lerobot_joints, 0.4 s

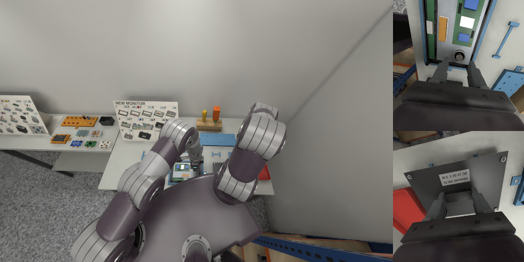R joints 52 28 81 88 1 -16 -27, 164 -327 47, -1 0 -100, 44 90 0, 59. L joints -57 71 -2 99 1 12 -60, 282 -150 77, 0 0 -100, 90 -44 0, 45. Torso joints 880. Base. Camera 6 -32 923, 50 -23 -84, -41 -91 0
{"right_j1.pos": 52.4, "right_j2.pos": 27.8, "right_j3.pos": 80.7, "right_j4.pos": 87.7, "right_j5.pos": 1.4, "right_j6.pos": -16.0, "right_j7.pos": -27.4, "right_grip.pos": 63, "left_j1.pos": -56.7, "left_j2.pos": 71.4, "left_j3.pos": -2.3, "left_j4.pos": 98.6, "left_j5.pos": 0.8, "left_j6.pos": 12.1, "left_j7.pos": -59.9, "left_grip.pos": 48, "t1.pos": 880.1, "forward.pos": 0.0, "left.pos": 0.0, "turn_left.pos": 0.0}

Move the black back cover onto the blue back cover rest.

{"right_j1.pos": 52.7, "right_j2.pos": 27.9, "right_j3.pos": 80.6, "right_j4.pos": 87.6, "right_j5.pos": 1.1, "right_j6.pos": -15.8, "right_j7.pos": -27.3, "right_grip.pos": 52, "left_j1.pos": -56.5, "left_j2.pos": 71.9, "left_j3.pos": -2.2, "left_j4.pos": 98.1, "left_j5.pos": 0.8, "left_j6.pos": 12.0, "left_j7.pos": -60.1, "left_grip.pos": 48, "t1.pos": 879.9, "forward.pos": 0.2, "left.pos": 0.0, "turn_left.pos": 0.0}
